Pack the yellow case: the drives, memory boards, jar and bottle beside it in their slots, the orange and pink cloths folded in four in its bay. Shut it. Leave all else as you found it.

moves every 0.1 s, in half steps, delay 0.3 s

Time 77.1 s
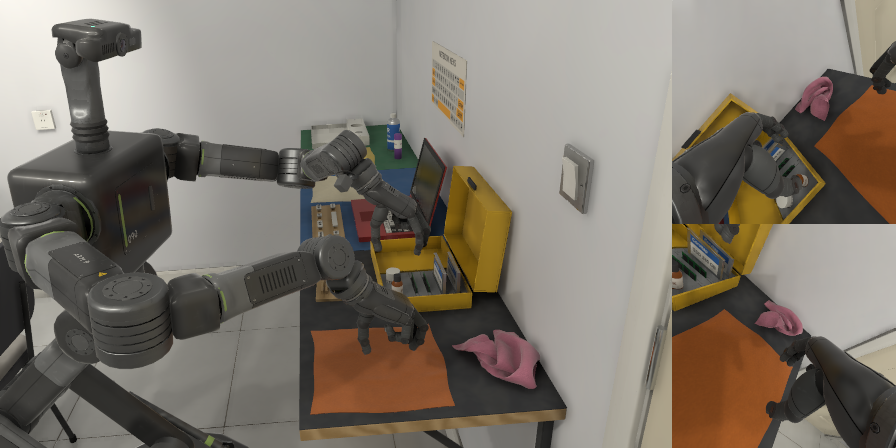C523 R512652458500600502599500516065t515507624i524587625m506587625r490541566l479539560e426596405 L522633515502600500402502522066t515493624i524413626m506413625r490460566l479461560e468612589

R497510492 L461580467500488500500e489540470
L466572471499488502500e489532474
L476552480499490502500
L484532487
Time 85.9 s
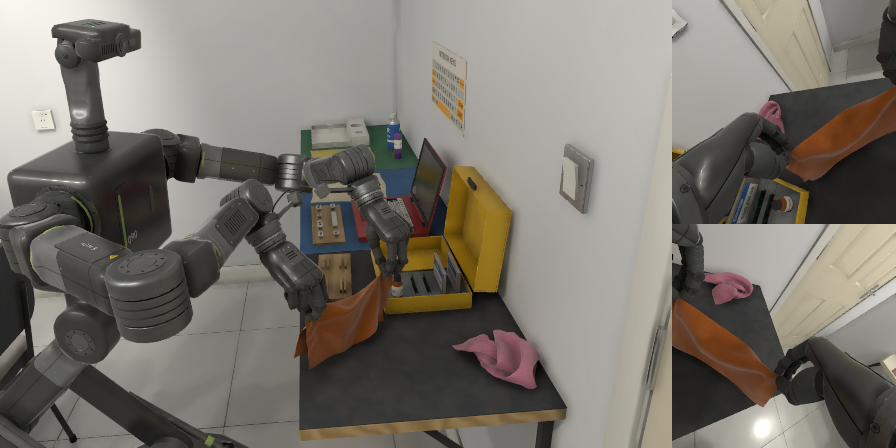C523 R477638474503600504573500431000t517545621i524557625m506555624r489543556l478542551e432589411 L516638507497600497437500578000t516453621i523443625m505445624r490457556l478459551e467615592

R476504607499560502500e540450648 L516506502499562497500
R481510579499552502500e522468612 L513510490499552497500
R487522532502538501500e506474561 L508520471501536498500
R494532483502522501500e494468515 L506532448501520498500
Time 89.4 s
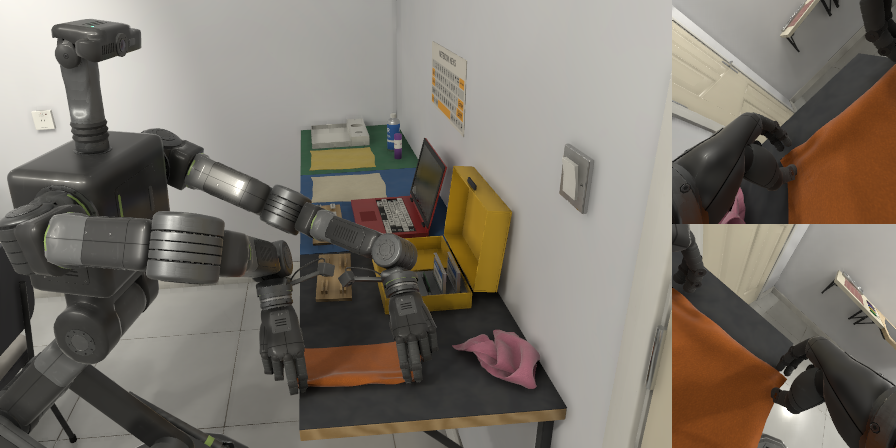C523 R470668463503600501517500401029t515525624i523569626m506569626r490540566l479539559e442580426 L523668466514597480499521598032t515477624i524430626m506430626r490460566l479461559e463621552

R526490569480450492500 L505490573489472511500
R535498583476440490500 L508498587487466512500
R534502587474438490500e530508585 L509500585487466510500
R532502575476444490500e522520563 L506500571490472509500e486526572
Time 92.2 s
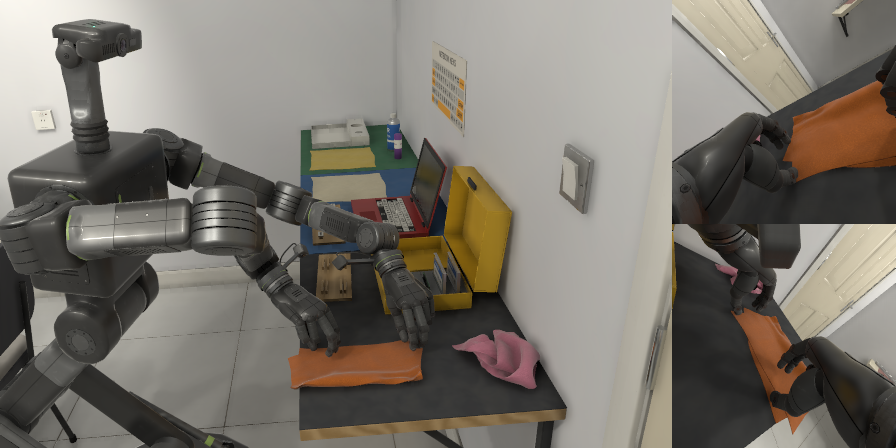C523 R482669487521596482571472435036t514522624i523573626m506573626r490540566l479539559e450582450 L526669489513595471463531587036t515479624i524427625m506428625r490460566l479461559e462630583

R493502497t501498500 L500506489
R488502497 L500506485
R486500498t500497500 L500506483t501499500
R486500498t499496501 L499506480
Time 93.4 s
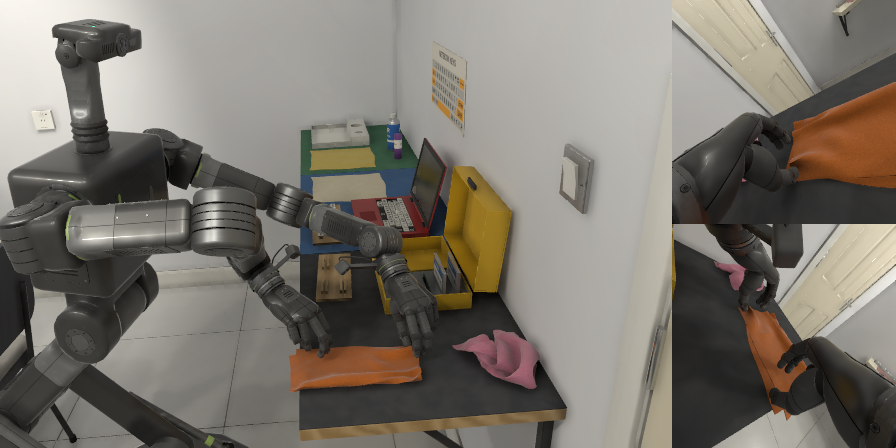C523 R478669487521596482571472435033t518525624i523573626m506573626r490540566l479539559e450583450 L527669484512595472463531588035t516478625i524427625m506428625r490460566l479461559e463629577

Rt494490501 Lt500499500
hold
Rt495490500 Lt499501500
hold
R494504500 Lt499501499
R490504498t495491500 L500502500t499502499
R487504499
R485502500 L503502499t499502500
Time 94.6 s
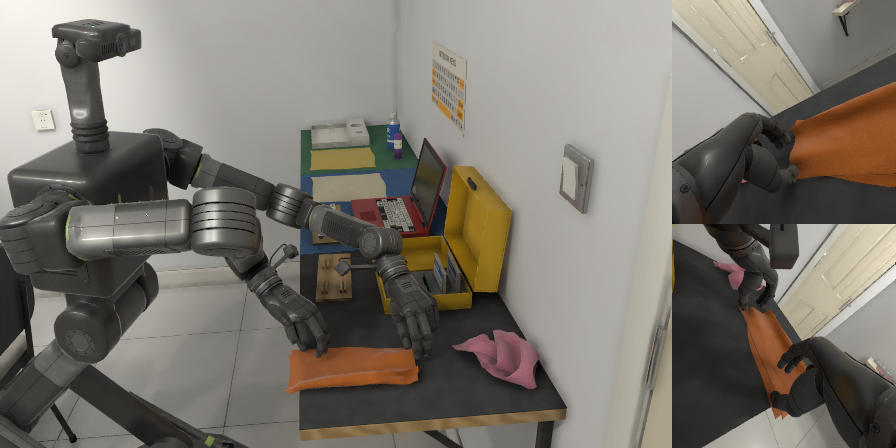C523 R476669487521596482571472435036t514521624i523573626m506573626r490540566l479539559e450583450 L527669483512595472463531588035t516477623i524427625m506428625r490460566l479461559e463629576

Rt498492501 Lt497502501
hold
L498498499
Lt496503500
Rt499492501
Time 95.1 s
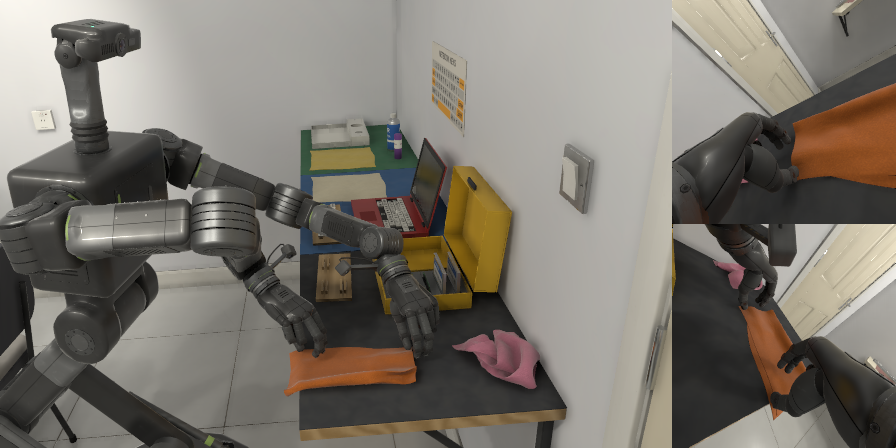C523 R475669487521596482571472435037t514521624i523573626m506573626r490540566l479539559e450583450 L527669483512595472463531588035t517478624i524427625m506428625r490460566l479461559e463629576

hold
L498498499t497502500
Rt499492500
hold
Rt500493500
Rt500492500
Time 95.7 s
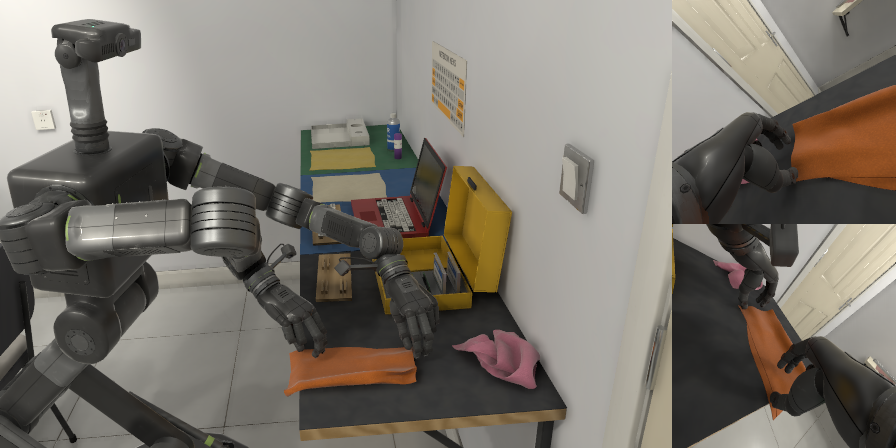C523 R475668487521596482571472435037t514521625i523573626m506573626r490540566l479539559e450583450 L527669483512595472463531588037t514479624i524427625m506428625r490460566l479461559e463629576

R497498501498498499500t500486500i500506499m500506499 Lt499508500i500494500m500494500
R497492501498496499500t500485500 Lt499509500
R497480501500492500500t500486500m500504500 Lt499509500
R498468499501484498500t500491500 Lt500508500
R503464499503470499500t501504500e486470455
R505470498506456502500t501508500e477486424 Lt500507500
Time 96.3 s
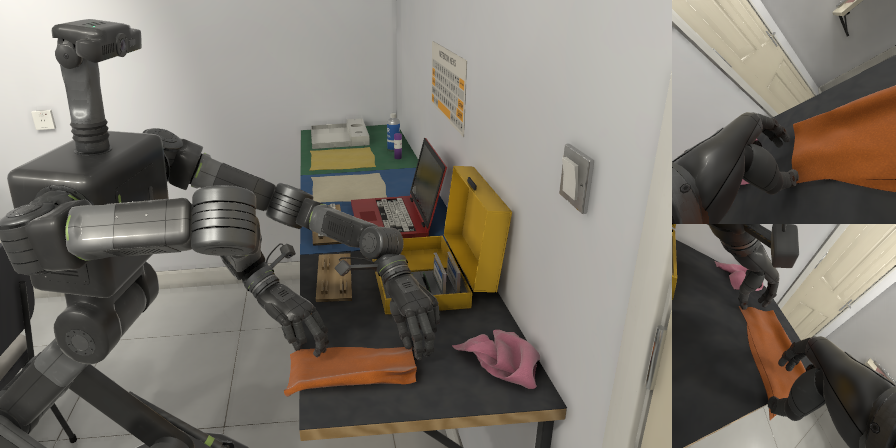C523 R475668487521596482572472436053t514510624i523578625m506578625r490540566l479539559e450582450 L527668482512595472463531588045t514483624i524422626m506422625r490460566l479461559e463629576

R509478495509442506500t500509500e464500397 L499500502t501506500
R511486494509432506500t500505500e455488393 L501498503
R511488494509428506500e445474396 L496488505498496499500
R510490496510426506500e434488396 L486474503496490499500t500504500
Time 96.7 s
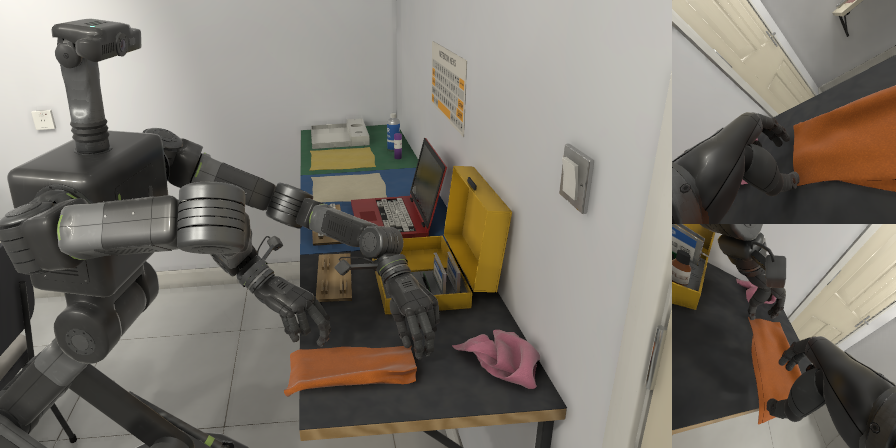C523 R476662487523597489585474453052t515512624i523579625m506578625r490540566l479539559e448578442 L527668483512595472463531588049t514485624i524422625m506422625r490460566l479461559e463629576

R512488498510426506500e426510390 L468466504495484496500
R510492497509430506500e425534397 L441470502493476495500t500497500
R509494493509436506500e432538417 L419484504491470494500t500495500
R508492490510440502500e441528437 L405486500488464493500
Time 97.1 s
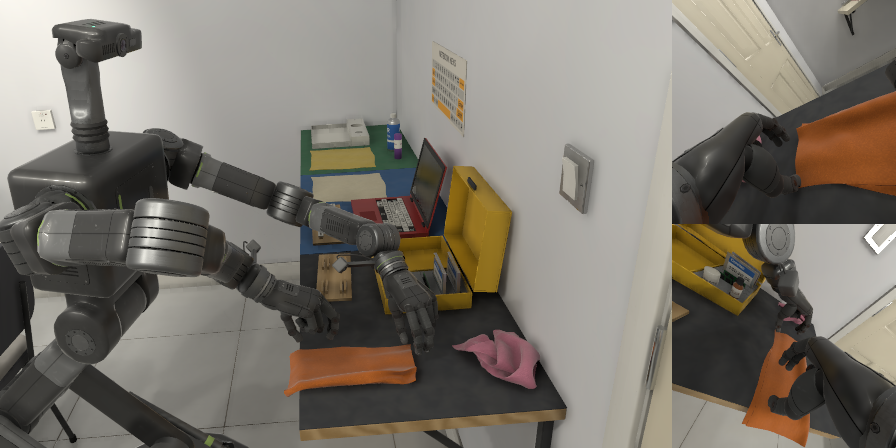C523 R479660487520598506598480498048t515515624i523579625m506578625r490540566l479539559e438574422 L526665483514595471459532586053t515490624i524422625m506422625r490460566l479461559e463629579

R500494483510448496500e443528445 L393494502487460490500
R484496464512462481500e416562430 L387492502485456490500
R472498448513478473500e391588422 L391492503487458490500
R467504448510492474500e396584437 L415494502490466494500
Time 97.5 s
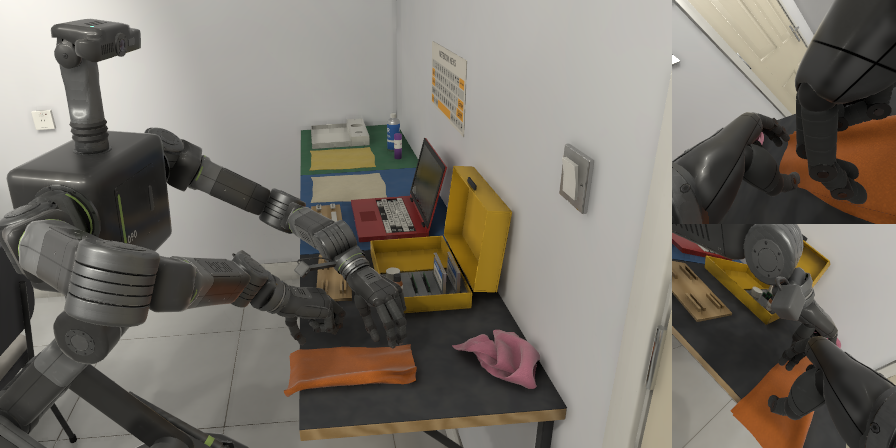C523 R480659486512598518590482539048t515515624i523579625m506578625r490540566l479539559e425580405 L510663483525592470444539573049t515486624i524422625m506422625r490460566l479461559e457637587

R475502466508500480500e420572463 L445496502495478496500
R481502477507504483500e426572475 L464498503497484497500
R482502480506504485500e423578482 L466500504497488497500
R482502475506504485500e419576487 L467500502497488497500
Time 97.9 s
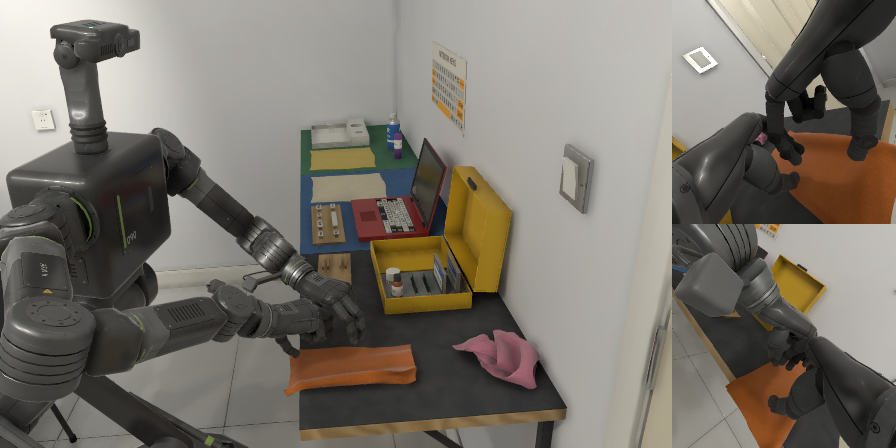C523 R476659477524593527580465548048t515515624i523579625m506578625r490540566l479539559e407593391 L492661484538587470431548554049t515485624i524422625m506422625r490460566l479461559e441655585

R482502475506504485500e419572493 L465498501496486499500
R481502473506504485500e420566500 L461498501496486499500
R482502475504504484500e421560505 L449496503495482496500
R482504475504504484500e423556510 L436498502493476495500
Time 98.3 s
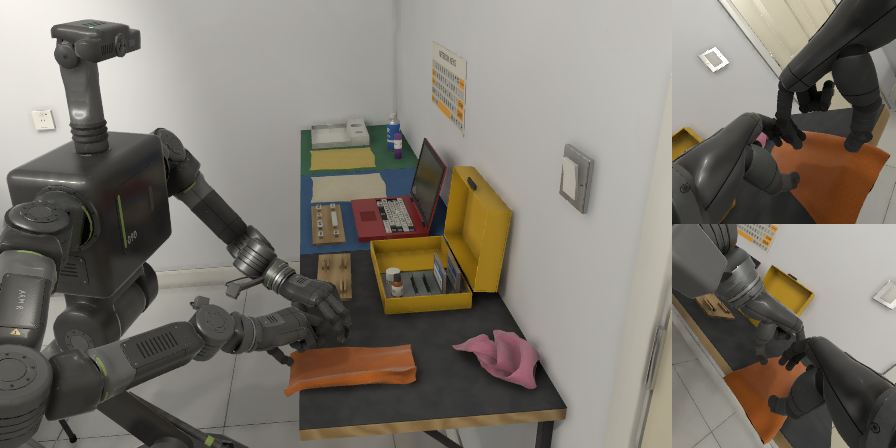C523 R473659473534589531577455545048t515515624i523579625m506578625r490540566l479539559e392607387 L486661484542586472427551546049t515485624i524422625m506422625r490460566l479461559e435660582

R483502478505504487500e430548513 L430496502491474494500
R489502485504502491500e453530509 L441498502493478495500
R496500494e479514504 L458498502495484496500
L480498503497490497500
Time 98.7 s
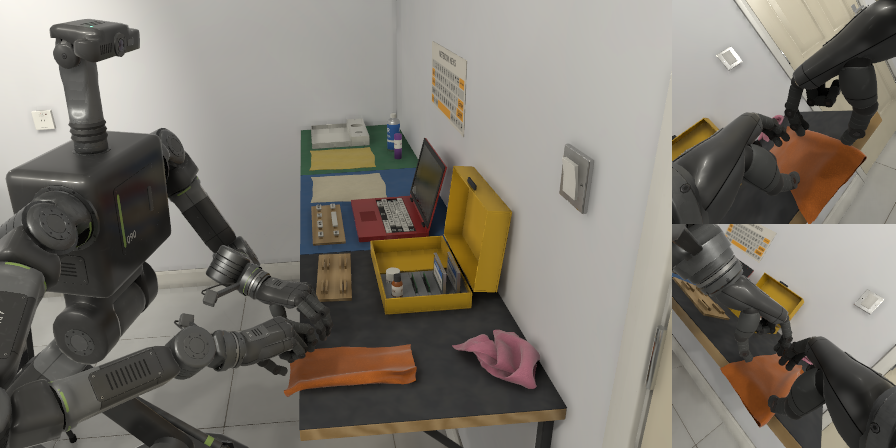C523 R470660467544584532573446541048t515515624i523579625m506578625r490540566l479539559e377619388 L475660484548584474423555533049t515485624i524422625m506422625r490460566l479461559e426665578

hold
hold
hold
hold
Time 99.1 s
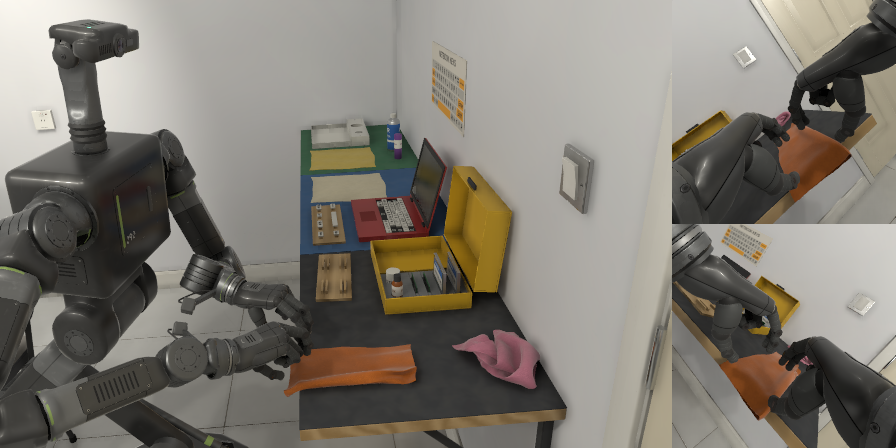C523 R469660465547582533572443540048t515515624i523579625m506578625r490540566l479539559e371623389 L468660484553581477422558524049t515485624i524422625m506422625r490460566l479461559e418669573

hold
hold
R503498503 L503500503
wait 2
L502500501
hold
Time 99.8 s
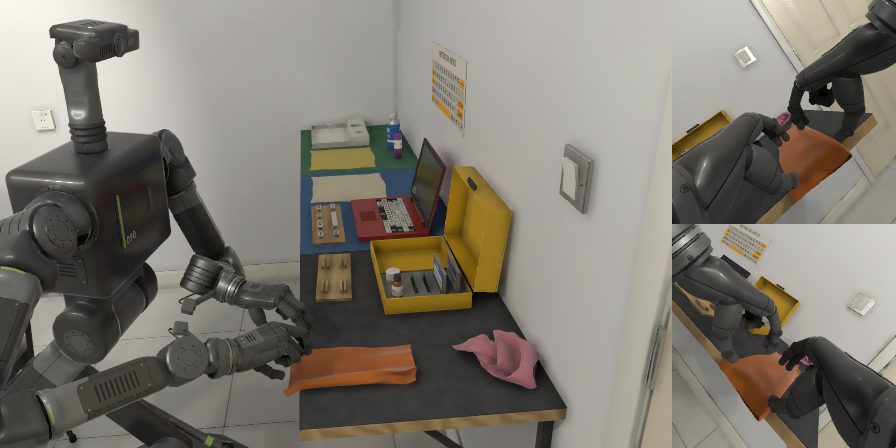C523 R469660466547582533572443540048t515515624i523579625m506578625r490540566l479539559e371623389 L468660484553582477422558524049t515485624i524422625m506422625r490460566l479461559e418669573

Rt500499500i500501500m500501500 Li500499500m500499500
R499506502t500494500i500506500m500507500 L499504502t500506500i500494500m500493500
R499514504500502500500t500493500i500507500 L497512503i500493500
R498530506t500495500 L497528503
R498542506 L497542503501500503500
R499552504e481548525 L497552503
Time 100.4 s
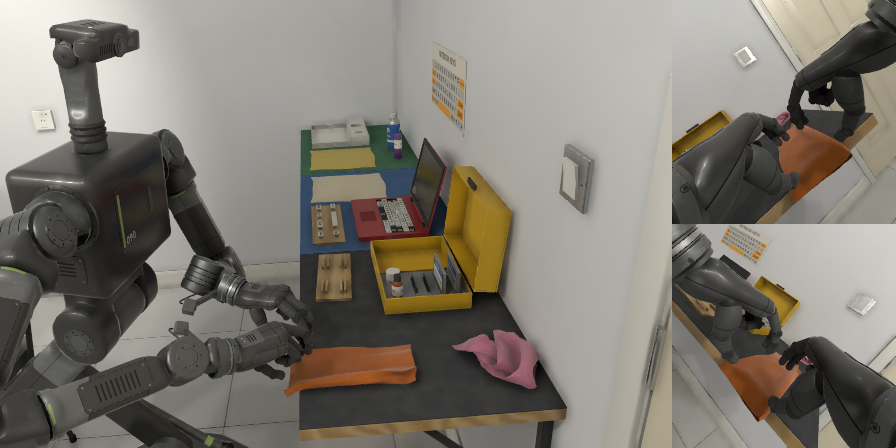C523 R469660466547582533572443540052t515513624i523580625m506580625r490540566l479539559e371624389 L469660484553581477422558524052t515486624i524420626m506420625r490460566l479461559e418669574

R501554503e481548527 L499554504
R501546503500502500500 L499546502
R502530501 L501532503
R508518501 L508516501
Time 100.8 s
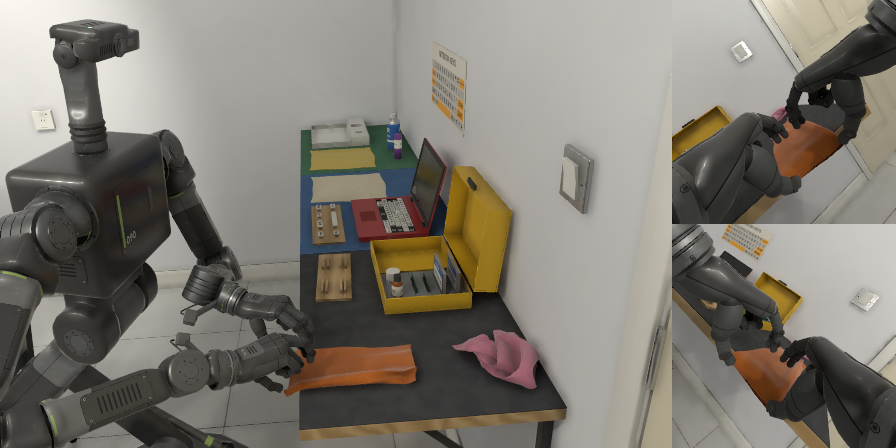C523 R468668466547582533572443540062t515509624i523586625m506585625r490540566l479539559e369630393 L468668485552582477421557524061t514491624i524415625m506415625r490460566l479461559e415670576

R519506501t500502500i500498500m500499500 L518506503t501499500m500501500
R525500503m500498500 L525500502i500502500m500502500
R525498502m500499500 L525498503t500498500i499500500m500501500
R516494502m500499500 L518496503t500496500i500505500m500504500
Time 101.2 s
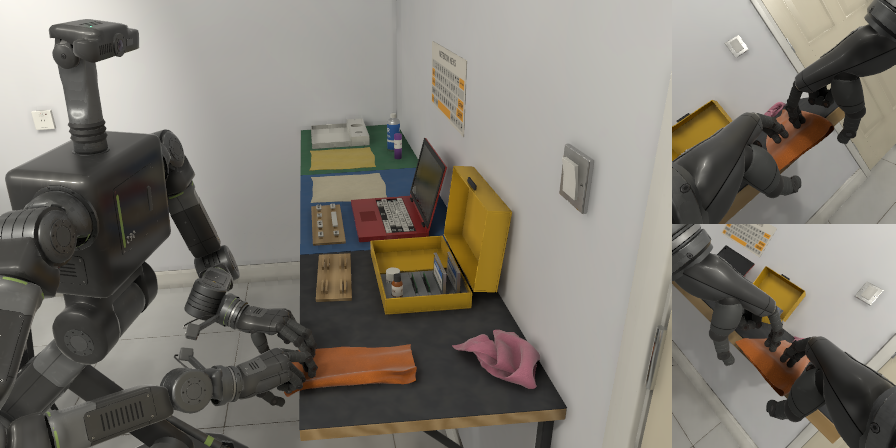C523 R469675466547582532572443539062t515509624i523586625m506585625r490540566l479539559e367636396 L468675485552582477421557524061t514491624i524415625m506415625r490460566l479461559e413670578

R508490501t500506500i500497501m500498500r500500499 L510492502t500497500i500501500m500501500
R504486501t501513499i500494500m500494499r500500497l500500498 L504488501t500493500i500503500m500503500r500500499l500500499
R504486501t501519498i500490500m500491499 L502484501t500496500i500504500m500505500r499500500l500500501
R504488501t501516497i500490499m500491498r500500497l501500497 L501486503t500496500i500505500r500500501l500500501
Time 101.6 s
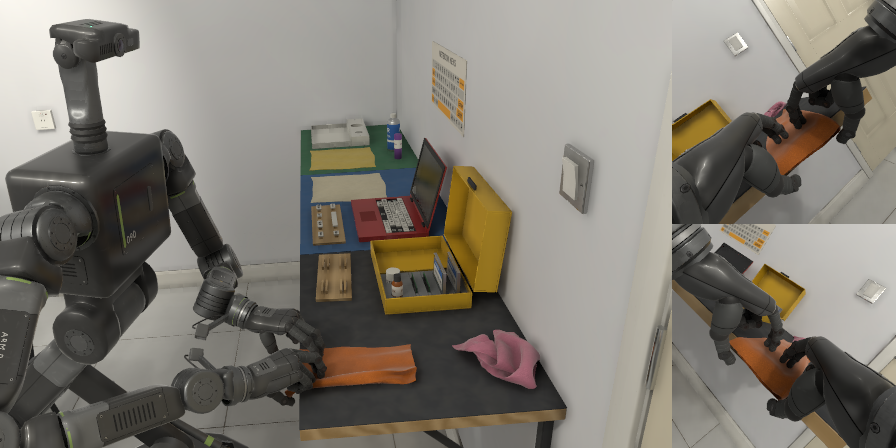C523 R473675466547582532572443539058t515510624i523584625m506584625r490540566l479539559e371636396 L472675485552582477421557524057t515489624i524416626m506417625r490460566l479461559e415670578

R501490503t500512498i500491499m500492499r500500497 L501488503t500497500i500505500m500505500r500500501
R501488503t500505500i500496500m500496500r500500497l501501498 L501490503t500497500i500505500m500505500
R504486501t499502500m500499501l500500498 L502490501t500496500i500505500m500505500
R504482501t499503500m500499501r500501499l500501498 L502486501i500506500m500505500l500500499
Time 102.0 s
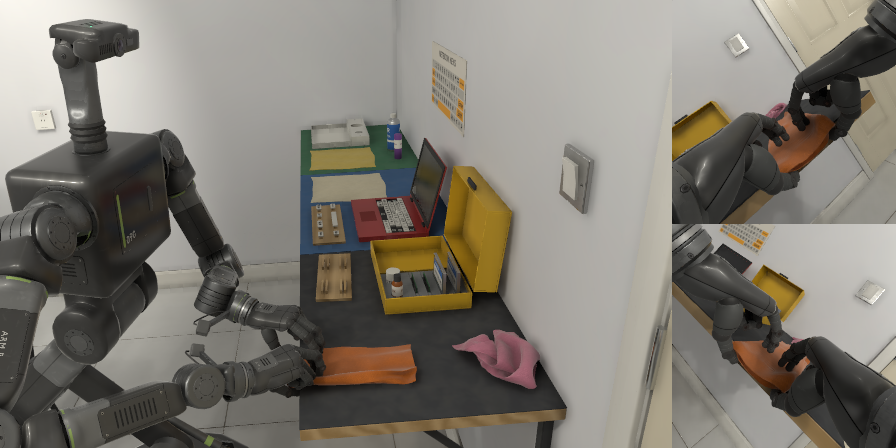C523 R473673467547582532572443539035t516524623i523574625m506575624r490540563l479539557e372635396 L473673485552582477421557524047t515483624i524421626m506422625r490460566l479461560e416669578

R501478503t499505499i500498500m500498500l500500499 L499482502t500496500i500506500m500505500
R499478502 L497480501t500491500i500506500m500505500e509498495
R499482502t499507499i500498500m500498500l500500501 L497484501t500496500i500506500m500505500
Rm500498500r500501501 Lt500496500m500504500
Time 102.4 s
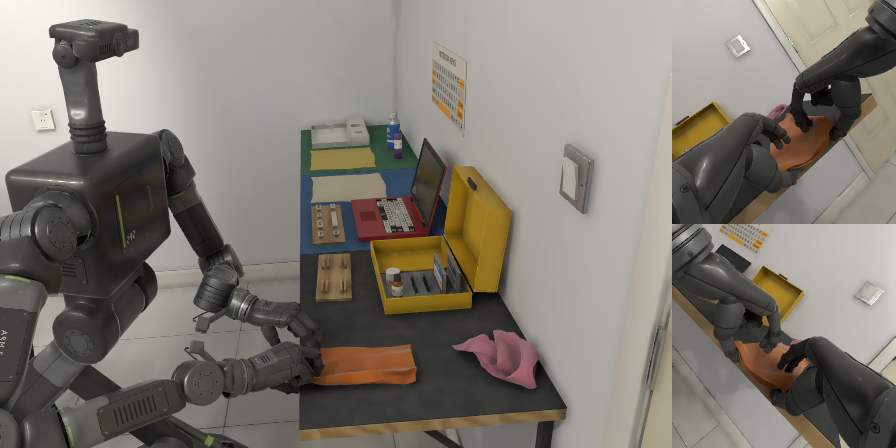C523 R473671467547582532572443539032t517524624i523570625m506571625r490540560l479540554e372635395 L473671485552582477421557524037t515479624i524428626m506428625r490460566l478461560e416669577

Ri500499500 L499498502m500501500
R500498500t500504500i500498500m500498500 Lt499500500m500501500
Rt500504499i500497499m500497499r499500499 Lt500498499i500502499m500502499
Rt499498501i500498500m500498501r500499505l500499505 Lt500492498i499505499m500505499r500500498l501500499
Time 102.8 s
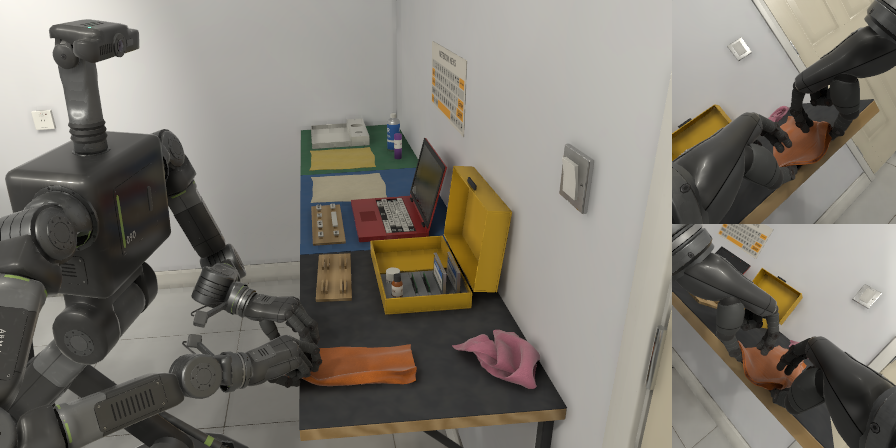C523 R473668467547582532572443539024t516529623i523568625m506568624r490541560l478540555e372633394 L472668485552582477421557525024t515474624i524435626m506434625r490460566l478461559e418669576

Rt500499500m500500501r500499505l500499504 Lt500499500i500501500m500501500r500500499l501500500
Rt500506499i500497500m500498500r500500502l501499501 Lt500495499i500502499m500502499r500500499l501500500
Rt500498501i500501500m500499500r500500501l501500501 Lt501493499i500503499m500503499r500500497l500500498
R501498503t500497501i500501500 Lt500503501i500498501m500499501r500500501l500500501
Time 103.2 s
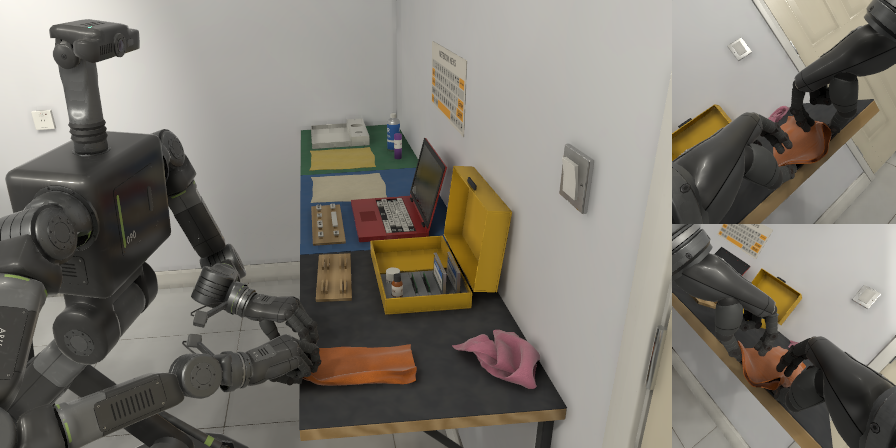C523 R473668466547582533572443539018t516533623i523565624m506566624r490541562l478540556e372633394 L472668485552582477421557524018t515470624i524438625m506437625r490460566l478461559e417669576

R500498504t500502500i500498500m500497500r499500500l500501500 Lt500501500i500500501m500500501r500500501l500500501
Rt500502500i500498500m500497500r500500501l500500501 Lt499504501i500498501m500499501r500500502
R500498504t500503500i500497500m500496500 Lt500497501i500505500m500505500
Rt500502501i500497501m500496501
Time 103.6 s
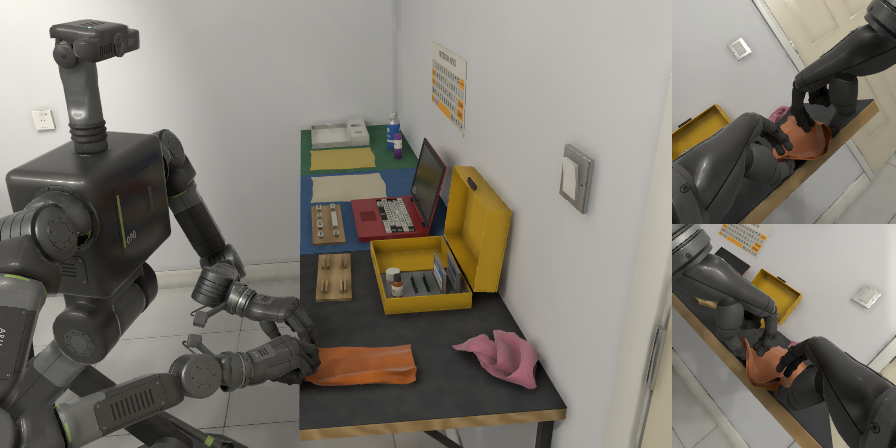C523 R473668466547582532572443539019t515531624i523565625m506565625r490540565l479539559e372633394 L472668485552582477421557524011t516465623i524440625m506439624r490460564l479461558e417669576

Rm500496501 Lt500496500i500505500m500505500
Rt499503500i500496500m500495500 Lt500495500i500505500m500505500
Rt499504500i500494500m500494500 Lt500495500i500505500m500505500
Rt500505500i500494500m500494500 Lt500495500i500506500m500505500
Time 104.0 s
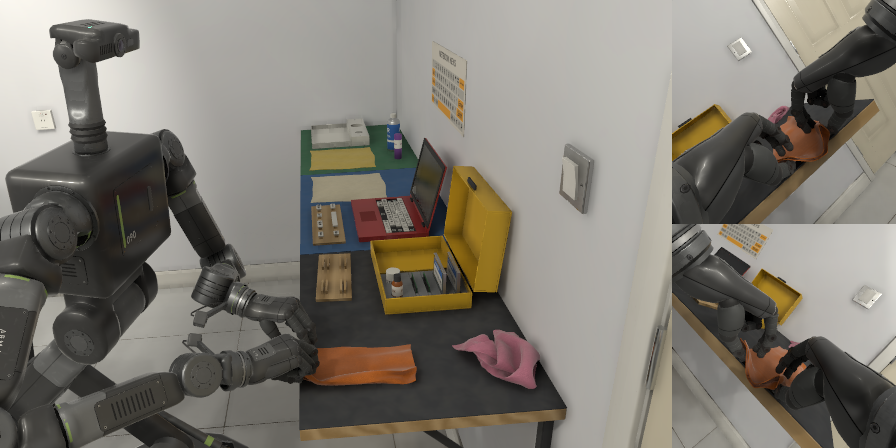C523 R473668467547582532572443539012t516534624i523562625m506560625r490540566l479539560e372633394 L472668485552582477421557524010t515467625i524442625m506442625r490460566l479461559e417669576

Rt500504500i500494500m500494500 Lt500495500i500506500m500505500
Rt500505500i500494500m500494500 Lt500494500i500506499m500506500
Rt500506500i500494499m500494499 Lt500492499
Rt500508499i500494498 Lt501491497i498504498m499504497
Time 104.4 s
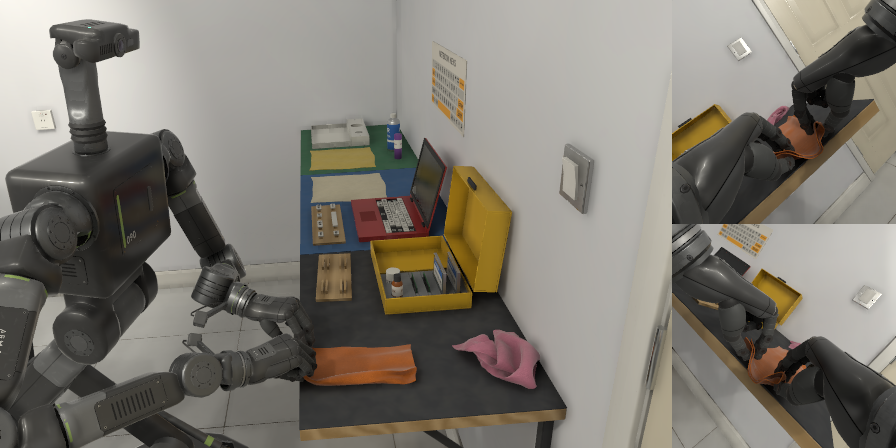C523 R473668467547582532572443539001t515538625i524556626m506554626r490540566l479539560e372633394 L472668485552582477421557524000t515462625i524447626m506447626r490460566l479461559e417669576

Rt501507497m500495497l500500499 Lt501483494i497507497m499508495r500499498l500500498
Rt501514495i498493498m499491495r500500498l500500498 Lt502476491i496510496m499511493r500500497l501500497
Rt502520492i496491497m498488494r500500497l501500497 Lm499512494r500500497
Rt502522492i496491497m498488494r500500497 Lr500500497l501499497
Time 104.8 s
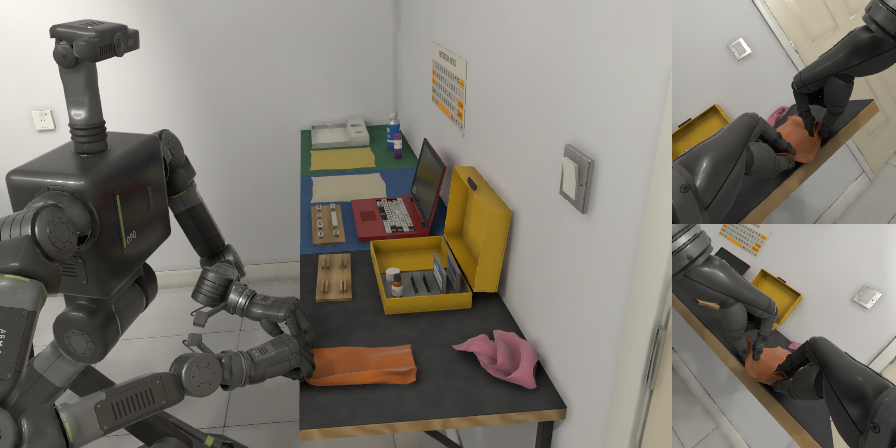C523 R473668467547582532572443539000t515539626i524551626m507551627r490540566l479539560e372633394 L472668485552582477421557524000t515462626i524451625m507449627r490460566l479461559e417669576

Rr500500497l501500497 Lm497511494r500500497
Ri498491496m500489494r500500497 Li498510496r500500497l500500498
Rr500500497l500500498 Lr500500497l500500498
Rr500500497l500500498 Ll500500498
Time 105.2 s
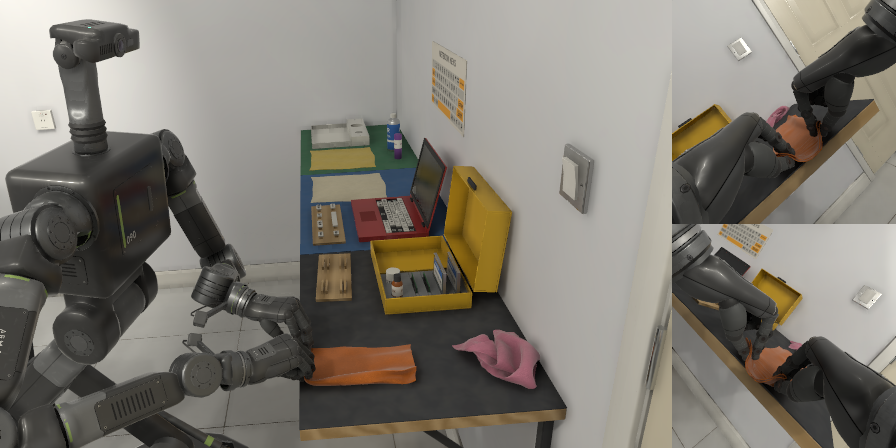C523 R473668467547582532572443539000t514539625i523549625m505550627r490540564l479539557e372633394 L472668485552582477421557524000t514462626i523451625m509449626r490460562l479461556e417669576

Rl500500498 Lr500499497l500499498
Rr500501497l500501498
R501496503499500502500l500501498 L501494503l500499499
R504488501495500507500 L504488501r499499499l500499499
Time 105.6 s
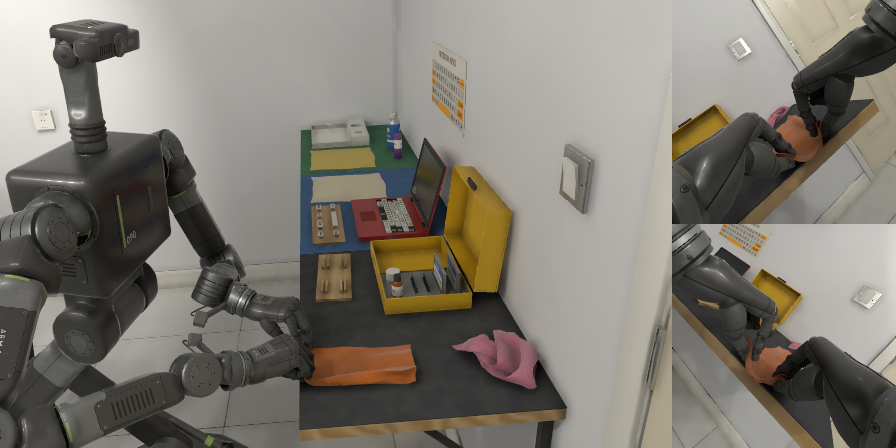C523 R473668467547582532572443539000t514539625i524549625m506550627r491540560l479539555e372633394 L472668485552582477421557524000t515462626i525452625m509449627r490460559l479460553e417669576

R509476504490498515500r499501499l500501499 L506478502
R516462504484498528500l500501499 L508466501r500499499
R519448506479498537500r499501499 L512450503499500502500r500498499
R521434506477498540500r500501499l500501499 L518434503498502506500
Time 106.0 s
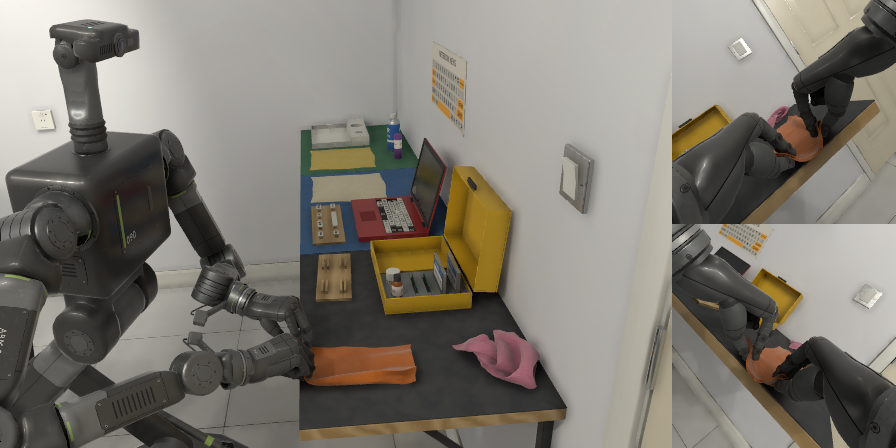C523 R473667467546583532573445539000t514539625i524549625m506550627r491541557l479540552e373632394 L472667485552582477421557524000t515462626i525452625m509449627r490459557l478459551e418669576

R522422511479496535500 L525422508499504513500e546480471
R523408513487496523500r500501499 L528408511499508523500e561468460
R524396514493498512500 L531396515500510532500e573456447
R527392513 L531392515500512539500e593436451
